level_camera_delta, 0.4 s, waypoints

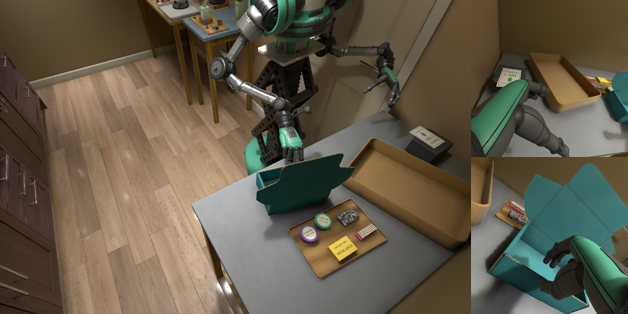R 211 758 619, 3 95 -31, 23 -31 -92, 27, tips 15 26 124, 24 68 125, 6 68 125, -10 40 66, -22 39 60. L 602 672 904, -61 60 -52, -64 2 77, 96, tips 15 12 123, 21 -106 124, 4 -106 125, -13 -107 122, -28 -104 102. Base. Camera 1693, -2 76 65, 100 2 0

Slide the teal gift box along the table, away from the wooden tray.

R502504500500498503499t500500500i500500501m500501500r500500500l500500500 L500499500
